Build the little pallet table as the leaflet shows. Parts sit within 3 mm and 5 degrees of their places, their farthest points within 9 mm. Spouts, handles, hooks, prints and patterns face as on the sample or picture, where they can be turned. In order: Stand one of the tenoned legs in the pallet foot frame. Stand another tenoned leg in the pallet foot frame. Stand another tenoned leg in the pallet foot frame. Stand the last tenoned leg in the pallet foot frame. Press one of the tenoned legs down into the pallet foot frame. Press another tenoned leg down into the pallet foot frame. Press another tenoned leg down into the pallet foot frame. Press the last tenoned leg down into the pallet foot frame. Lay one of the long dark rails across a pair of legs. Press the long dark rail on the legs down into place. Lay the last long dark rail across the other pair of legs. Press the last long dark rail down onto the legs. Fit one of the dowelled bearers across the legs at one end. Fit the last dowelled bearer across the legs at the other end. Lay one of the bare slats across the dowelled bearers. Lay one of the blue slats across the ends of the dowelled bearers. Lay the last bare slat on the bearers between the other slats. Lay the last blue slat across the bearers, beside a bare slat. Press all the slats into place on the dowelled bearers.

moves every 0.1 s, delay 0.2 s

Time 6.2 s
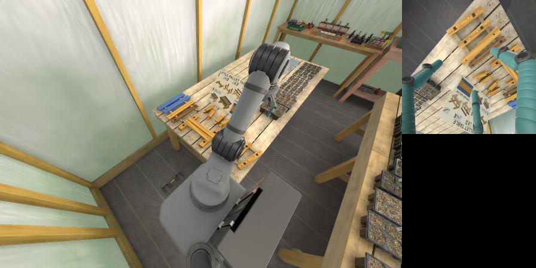C554 R578649388499600500429499429128e545551344

hold
B503500498
B509500493
B518500487
B528500480
B537501474
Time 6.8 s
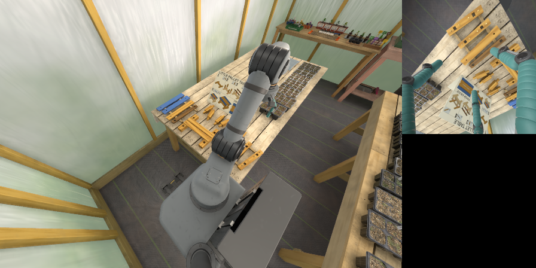C554 R577649388499600500429499429128e545551345

B545502468
B552503464
B558505460
B562507456
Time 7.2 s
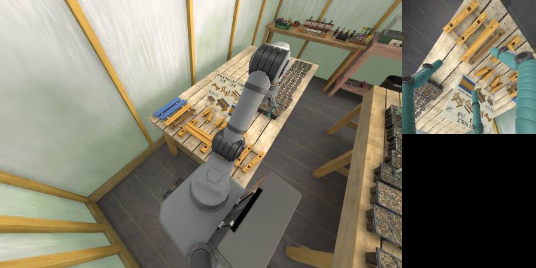C554 R577649388499600500429499429128e545551345

B565509453
B567512452
B568515452
B566517453
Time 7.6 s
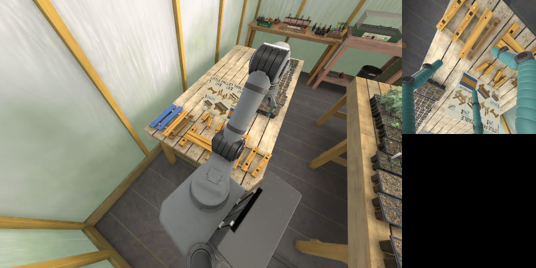C554 R577649388499600500429499429128e545551344

B563519454
B559520456
B554520459
B547520464
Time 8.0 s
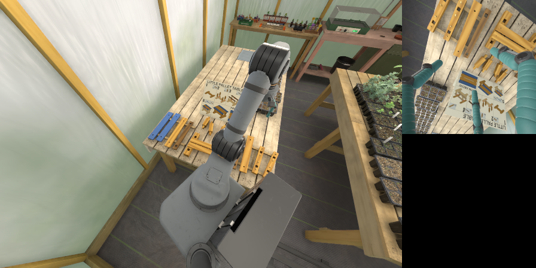C554 R578649388499600500429499429128e546551344

B540518469
B533515474
B525513480
B516509486
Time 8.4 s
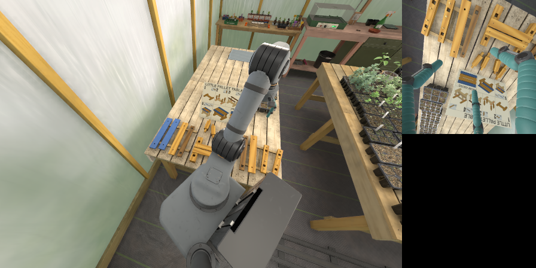C554 R578649388500600500429499429128e546551344

B508504493
hold
hold
hold
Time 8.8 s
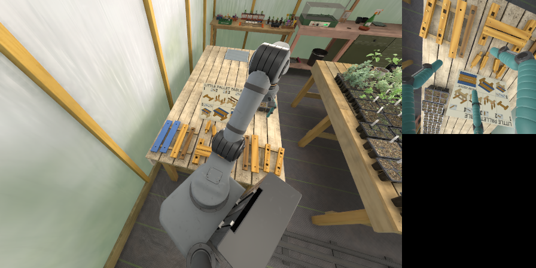C554 R578649388500600500429499429128e545551344

hold
hold
hold
hold
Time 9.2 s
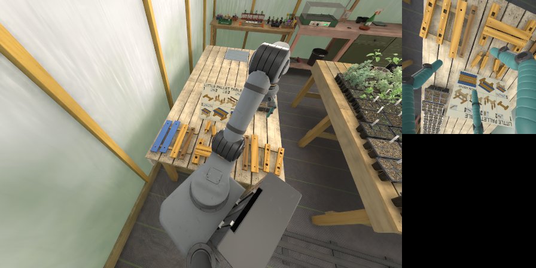C554 R578649388499600500429499429128e545551344

R500501500
R500505500e500505500
R500512500e500513500
R500520500e500519500
R500525500e501522501
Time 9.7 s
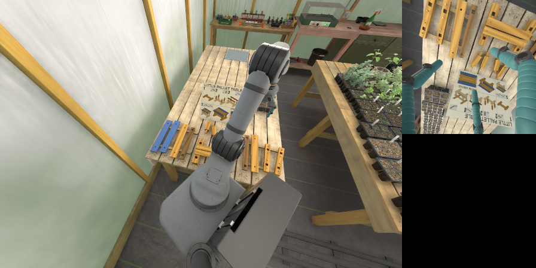C554 R578649388499600500429499429128e545552345

R500526500e501522501
R500523500e500521501
R500519500e499520500
R500519500e500520499
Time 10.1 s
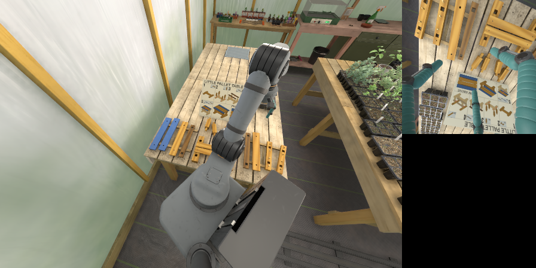C554 R578651387499600499429499429128e546553345

R500520500e500521499
R500518500e499521499
R500511500e499516498
R500503500
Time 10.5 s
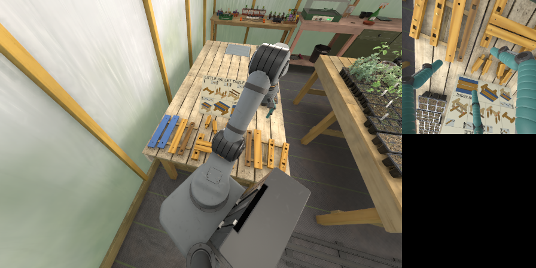C554 R577651387499600500429499429128e545553345

hold
hold
hold
hold
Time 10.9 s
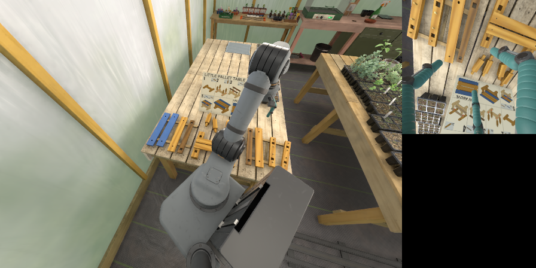C554 R578649388500600500429500429128e545551344

R499499500500503501500
R498497501501506503500
R496495502502510504500
R493496503503514506460
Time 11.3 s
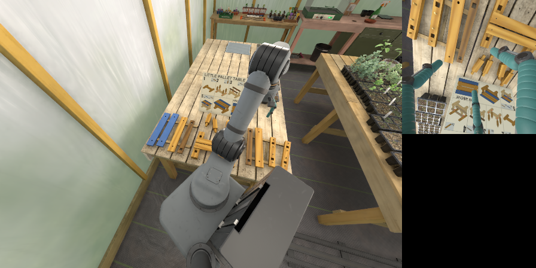C554 R577649388498600500427499431128e546551344

R489499505503516507460
R487503506503517508460
R484507508503517508460
R483509508503518508460
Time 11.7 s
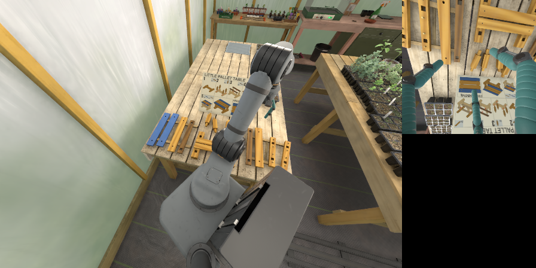C554 R574648389490599505415494448119e547551343

R482510507503518508460
R482511508503517508461
R482512508503517507500
R482513508503518507500
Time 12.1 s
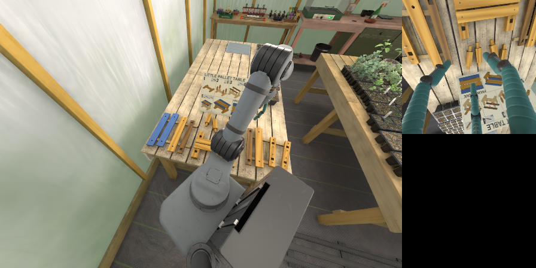C554 R566652393481597513405485472083e546552344

R481513509504518508500
R481514509504517508500
R482514508503517507500
R481514509503517507500
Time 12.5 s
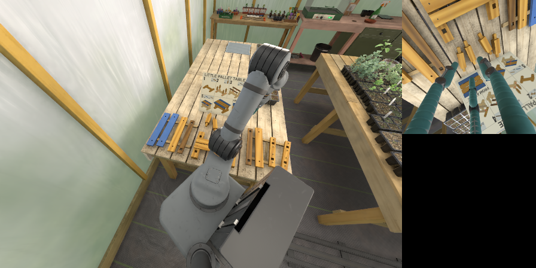C554 R558657397475594524403475498058e545552344

R481515509504517508500
R482516509504518508500
R482516509503518508500
R481515509503517508500
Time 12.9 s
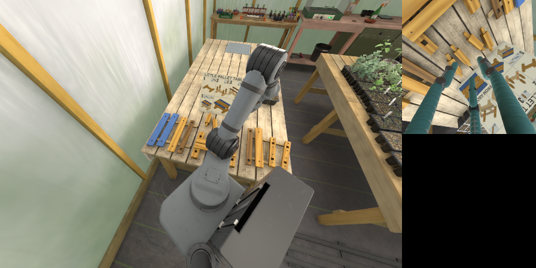C554 R550664400472589536409464521058e544553346

R482515509503517507500
R483515509503518507500
R483516508503518508500
R483516508504518508500
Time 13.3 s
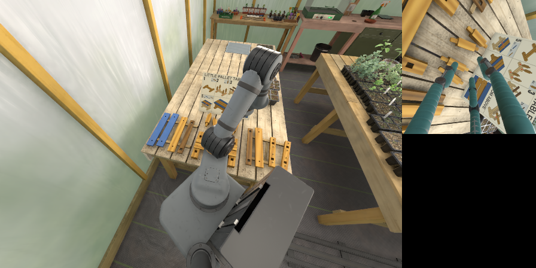C554 R542671404473585546422453541058e542557351

R484515509504518507500
R484515509503518507500
R485516508503518508500
R486516507503518508500
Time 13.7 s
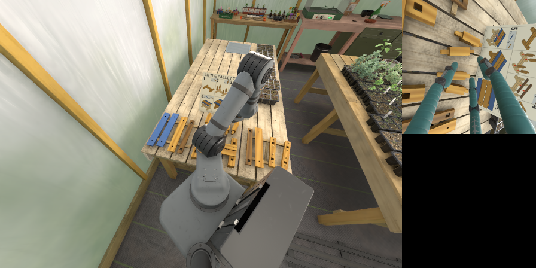C554 R535678408478579557442442557058e539563355

R487515507503518507500
R487515507503518507500
R487514506503518507500
R489514506503517508500
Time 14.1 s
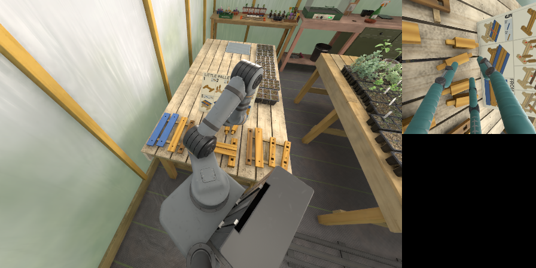C554 R529685411486574566466434567058e535572359

R492512505503517507500
R494510504502516507500
R496507502502512505500
R498504501501507503500
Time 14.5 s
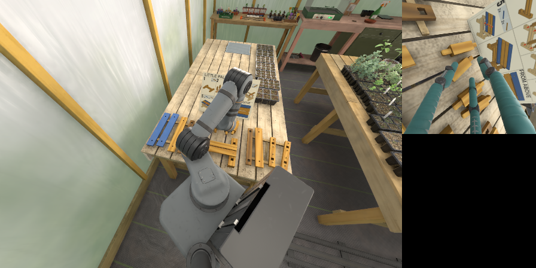C554 R525691413496570571491429569058e530580364

hold
R500500500500501500500
hold
hold
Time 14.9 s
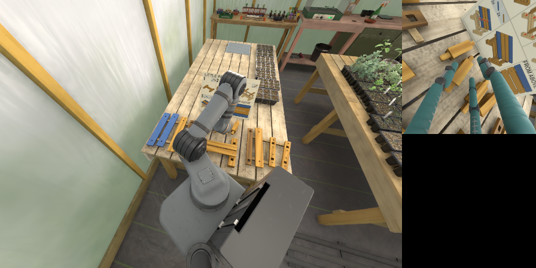C554 R524692413500569572501428569058e528582365

hold
hold
hold
R501505498
R501510497
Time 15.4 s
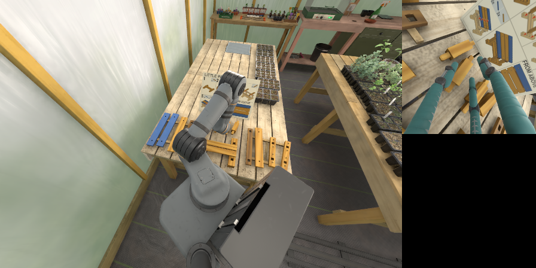C554 R524692413500569573501428569058e528582365

R501513498
R501514500
R500514499
R499513499
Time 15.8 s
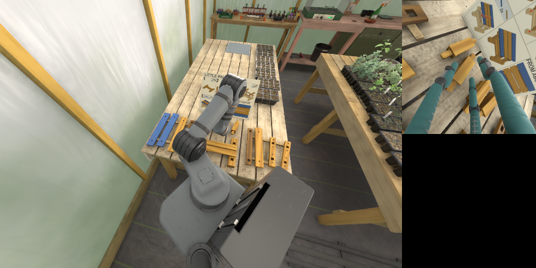C554 R524696413500569573501427569058e530588366

R499511500
R500509500500500501472
R500506500
R501504500
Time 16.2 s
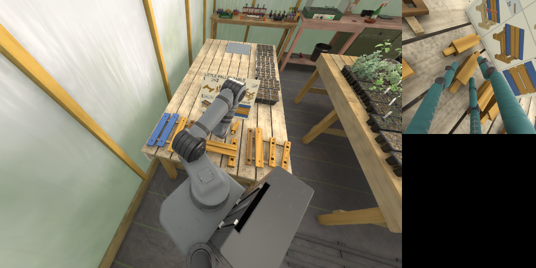C554 R524702412500569573501427569058e531593367

hold
hold
hold
hold
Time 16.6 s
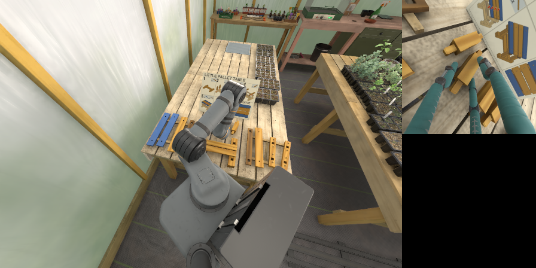C554 R524703412499569573502427569057e532594367

hold
hold
hold
R500492500
